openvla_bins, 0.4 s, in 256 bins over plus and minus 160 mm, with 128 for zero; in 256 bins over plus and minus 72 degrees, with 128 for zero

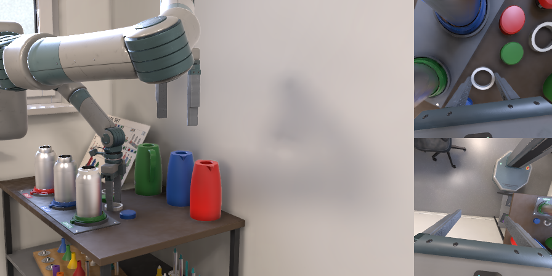R -74 -51 1223, -2 98 18, -58 -16 80, 128. L -351 252 1906, -2 98 19, 19 -18 97, 67. Base. Camera 626, 2 -98 -19

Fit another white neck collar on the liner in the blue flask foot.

128 128 128 128 128 128 255 128 105 124 128 128 128 113 128 128 128
